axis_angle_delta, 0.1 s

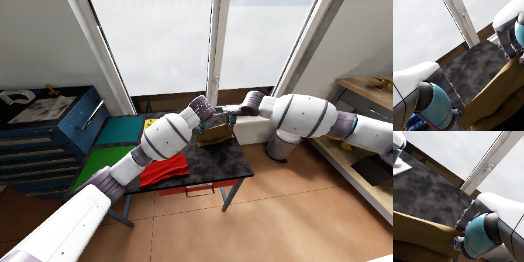R 747 -315 891, 0 0 -100, 100 -2 0, 0, tips 22 53 150, 30 72 153, 6 66 152. L 723 -131 907, 0 0 -100, -100 3 0, 0, tips 16 -48 151, 26 -63 155, 7 -68 151. Base. Head -10 45. Camera 204 -14 1427, 70 -12 -71, -17 -99 0

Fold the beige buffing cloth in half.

right position: -1.2 0.0 0.3; rotation: 0.37 0.92 -0.12 0.2; gripper: 0.0; thumb: 0.2 1.7 -0.7; index: -0.1 -1.2 -0.4; middle: 0.0 -0.5 -0.2
left position: -1.7 0.1 0.3; rotation: 0.62 0.78 -0.04 0.3; thumb: 0.8 -2.0 -0.7; index: 0.3 2.0 -0.9; middle: 0.0 0.2 -0.1
base: 0.0 0.0 0.0
head: 0.1 -0.1
